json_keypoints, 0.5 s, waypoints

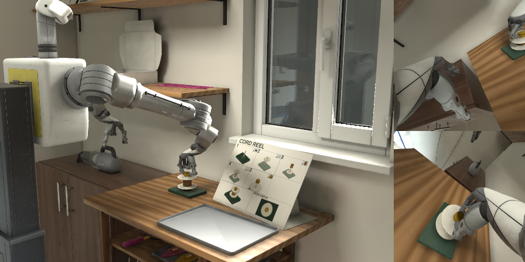R 693 -18 86, 0 2 -100, 0 100 2, 14, tips 16 30 122, 17 74 123, 7 47 80, -11 43 71. L 517 289 218, 0 0 -100, -99 -12 0, 104, tips 9 11 133, 26 -112 135, 7 -113 135, -11 -43 71. Base. Camera -703 -1446 673, 70 69 -19, 70 -72 -1
{"right": {"points": [693.0, -20.0, 206.2, 692.9, -35.0, 85.9, 692.8, -0.5, 86.5], "thumb": [16.3, 30.0, 121.8], "index": [17.3, 74.2, 123.4], "middle": [6.9, 47.2, 80.1], "ring": [-10.7, 43.3, 71.1]}, "left": {"points": [517.8, 288.8, 337.8, 455.9, 281.8, 218.0, 578.7, 296.5, 217.5], "thumb": [8.7, 10.6, 132.6], "index": [25.8, -112.3, 134.7], "middle": [6.8, -112.8, 135.4], "ring": [-11.1, -43.1, 71.1]}, "base": [0.0, 0.0, 0.000]}

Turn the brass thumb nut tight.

{"right": {"points": [695.4, -20.4, 206.8, 691.3, -27.5, 86.7, 700.5, -9.8, 87.0], "thumb": [16.6, 39.2, 119.6], "index": [18.7, 63.0, 120.0], "middle": [6.9, 47.2, 73.9], "ring": [-10.7, 43.4, 65.8]}, "left": {"points": [517.8, 288.4, 337.6, 456.4, 281.5, 217.8, 578.3, 296.1, 217.4], "thumb": [8.7, 10.7, 132.6], "index": [25.7, -112.0, 135.2], "middle": [6.7, -111.9, 134.7], "ring": [-11.1, -43.1, 71.2]}, "base": [0.1, 0.1, 0.000]}
